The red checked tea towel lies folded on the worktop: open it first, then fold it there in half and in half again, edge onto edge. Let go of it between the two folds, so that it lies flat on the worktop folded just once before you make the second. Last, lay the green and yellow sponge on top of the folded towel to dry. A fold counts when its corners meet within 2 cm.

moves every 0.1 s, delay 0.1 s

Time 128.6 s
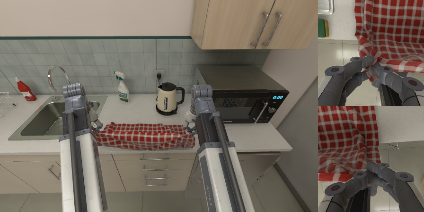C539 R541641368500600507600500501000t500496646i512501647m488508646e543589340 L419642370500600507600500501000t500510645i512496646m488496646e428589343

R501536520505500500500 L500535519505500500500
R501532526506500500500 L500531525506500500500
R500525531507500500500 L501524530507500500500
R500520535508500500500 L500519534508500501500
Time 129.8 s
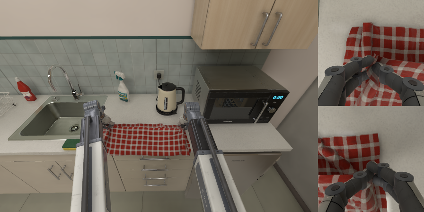C539 R541672407500593536600500501000t500496646i512501647m488508646e542616360 L418672407500593536600500501000t500510645i512496646m488496646e427615361

R501502506 L500502507
R500499501
R500498499
hold
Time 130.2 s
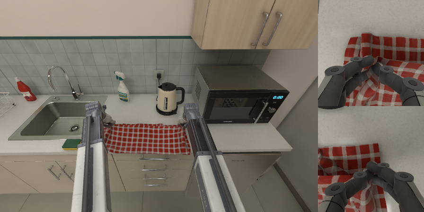C539 R541674411500592540600500501000t500496646i512501647m488508646e542618362 L418674411500592540600500501000t500510645i512496646m488496646e427618363

hold
hold
R496501504500500499500 L497503504499499504500
R490504511499500497500 L492507509497499507500
R485507517498499495500 L489512514495499511500
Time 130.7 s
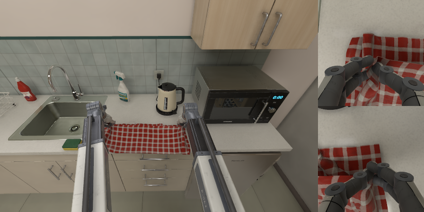C539 R540674413501592540600499501000t500496646i512501647m488508646e542619363 L417675412496592539600503502000t500510645i512496646m488496646e427618364

R482509520497499494500 L486515517494499512500
R483510521497500493500 L487517519493499509500
R485510521497500493500 L488517519493499503500
R492508517497500495500 L492513515495500496500
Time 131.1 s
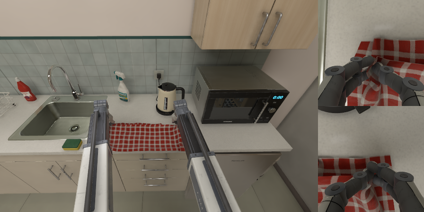C539 R533679421509593536599490502000t500496646i512501647m488508646e532621373 L412682420484594530599516502000t500510645i512496646m488496646e429623375

R498506511498500497500 L496509509496500491500
R502503506499500498500 L499505505498500491500
R501502503 L500503503499499493500
R501500501500500499500
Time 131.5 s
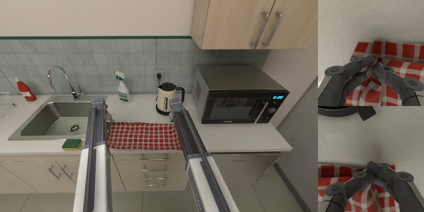C539 R532681426513593533599485502000t500496646i512501647m488508646e528624381 L410687424494597525600506501000t500510645i512496646m488496646e423625384

hold
hold
hold
R500498493499501502500 L503494494500501501500
R499498486497501503500 L506490488500501502500
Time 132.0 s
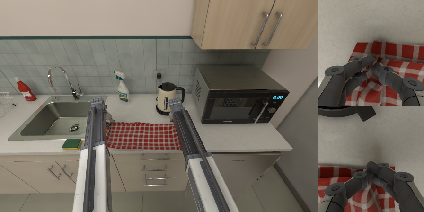C539 R532682426514593533599484502000t500496646i512501647m488508646e527624381 L410687424496597525600504502000t500510645i512496646m488496646e421626385

R498499479496501504500 L510488481500501503500
R497501476496501504500 L511490477500500503500
R497503478496501503500 L510495477
R498504482496500502500 L509499480499500501500
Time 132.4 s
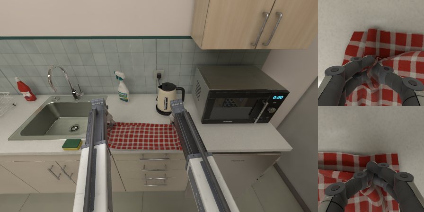C539 R531682419510595529599489501000t500496646i512501647m488508646e529624377 L414684417492597525600508501000t500510645i512496646m488497646e426623378

R498503486497500501500 L507501484
R499502490498500501500t500512494m500492497 L505500488
R499501494t500504496i500499497m500498498 Lt500496497i500500498m500500498
R501499497t500488499i500513499m500509500 Lt500508499i500487500m500487500
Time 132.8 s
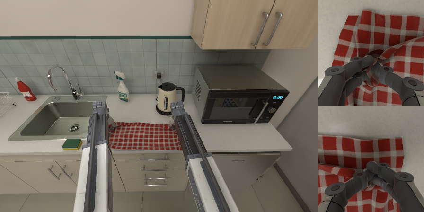C539 R530684413508597525600491501000t500496646i512501647m488508646e529624373 L416684411492597524600509501000t500510645i512496646m488497646e429623372

Rt500479500i500523501m500517501 L499498499t500517501i500479501m500479501
R502496499t500480500i500518500m500518501 L498497499t500518501i500480501m500479501
R502495499t500486500i500515500m500511500 L499495499t500511501m500487501
R502495499m500505500 L499495499
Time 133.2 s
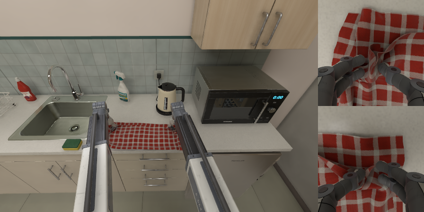C539 R530684413508597524600492501024t500479646i512519647m488521647e529624373 L416684410492597524600509501026t500523645i512480647m488480646e429623371

R502495499 L499494499
R501494500 L499493499500501499500
R500491501500496501500 L502491501500504498500
R499489503500491503500 L504489504500509497500
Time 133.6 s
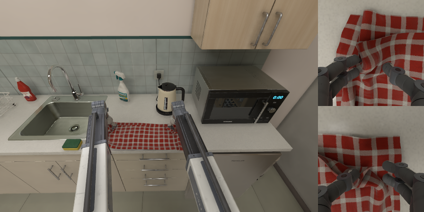C539 R531682413508597524600492501036t500473645i512526647m488526646e530623373 L416682410492597524600508500036t500527646i512474647m488474647e428621372

R500488505499487505500 L505487507501513495500
R501488507499484506500 L504486510502516494500
R505491509499482506500 L500489514502518494500
R509495510499482506500 L495494517502518495500
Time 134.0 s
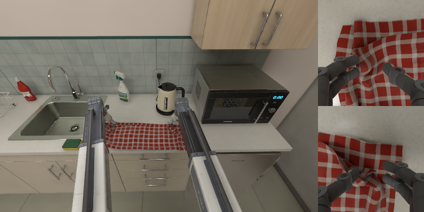C539 R530678415498597524598498519036t500473645i512526647m488526646e534619376 L417677414503597525599502483036t500527646i512474647m488474647e424618374

R512499512498482505500 L491498518502518495500
R514500513498482504500 L490499519502518495500
R514501512498484504500 L490499517502516495500
R512501509499487504500 L491499514502513496500
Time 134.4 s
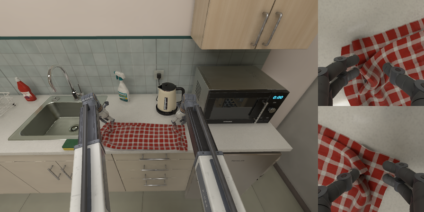C539 R534677420485597519590505544036t500473645i512526647m488526646e544619384 L415676422517595525591495458036t500527646i512474647m488474647e414617382

R509500506499490503500 L493499510501510497500
R506499504499493502500 L495499507501507498500
R504499502 L498499503
R502499500500499500500
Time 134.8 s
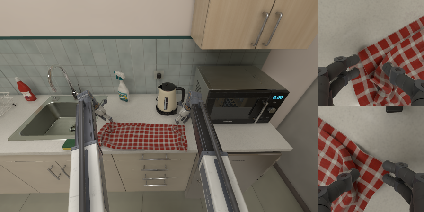C539 R538678424478597514581510557036t500473645i512526647m488526646e551619390 L412677427525594524583492444036t500527646i512474647m488474647e407618389

L501498499500500500500
hold
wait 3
R500499500 L500498500
hold
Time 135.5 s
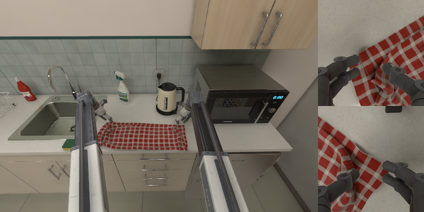C539 R538678424478597513581510558036t500473645i512526647m488526646e551619390 L412677427525594524582492444036t500527646i512474647m488474647e406618389

hold
hold
R500503498501500495500 L499504500500500499500
R500508498501499490500 L498510502500500497500
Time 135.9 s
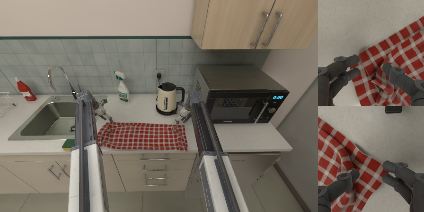C539 R538678424479597514581510558036t500473645i512526647m488526646e551620391 L412677427526594524582492444036t500527646i512474647m488474647e406618389

R499512498500499488500 L497515503499500497500
R499514499500500489500 L497516502499499497500
R500514499500500493500 L498514501
R500511498 L499511499
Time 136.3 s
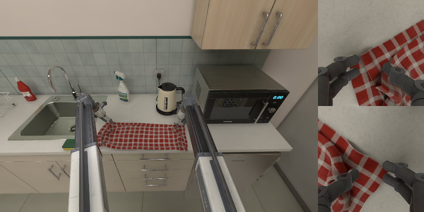C539 R538684424494599514581496558036t500473645i512526647m488526646e544623390 L410683429529593523582488444036t500527646i512474647m488474647e403624391

R500506498 L500506499
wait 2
L501498499
hold
R501499500 L501499499501501500500
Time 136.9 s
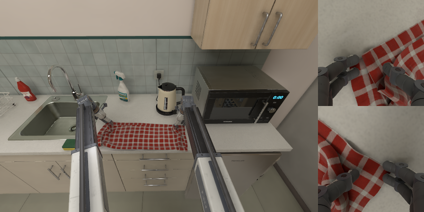C539 R538687424495599514581496559036t500473645i512526647m488526646e543626390 L410686429529593523582488444036t500527646i512474647m488474647e403627392

R501500500500500499500
L501499499
R501500499 L501499499
R501500499 L501500500
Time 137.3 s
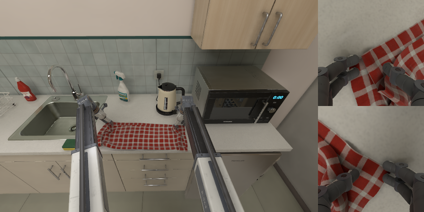C539 R538687424496599514581495559036t500473645i512526647m488526646e542626390 L410686429530593523582488444036t500527646i512474647m488474647e403627391

hold
R500500499 L497500499
R500500499 L493500499
R500500499 L491500499
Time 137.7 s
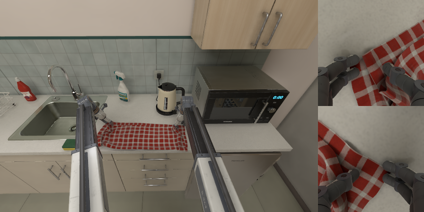C539 R538688424496599514581495559036t500473645i512526647m488526646e542627390 L410687429530593523582488444036t500527646i512474647m488474647e402628392

R500500500 L491499500
L492499500
L492500500
R501500499 L492500498
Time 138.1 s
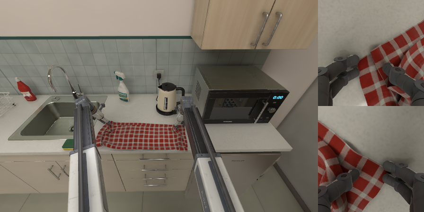C539 R538688424496599514581495559036t500473645i512526647m488526646e542627391 L406688429530593523582488444036t500527646i512474647m488474647e399628392

L495499498
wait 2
Rt500500501
L502497499
L504496499
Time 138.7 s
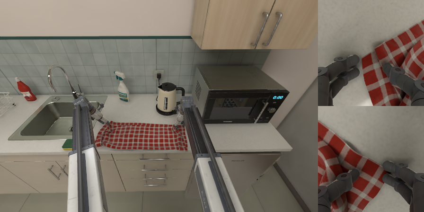C539 R538688424496599514581495559036t500473645i512526647m488526646e542627391 L404688429530593523582488444036t500527646i512474647m488474647e397629392

L506496499500499500500
Rt500499500 L506496499499499500500
L506496500
L506497500
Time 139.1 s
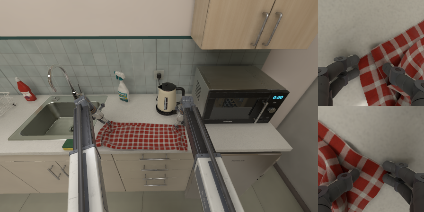C539 R538688424496599514581496559036t500473646i512526647m488526646e543627391 L406687429530593523582487445036t500527646i512474647m488474647e399628392

L506498499
L506498499
L506499499
L506500499
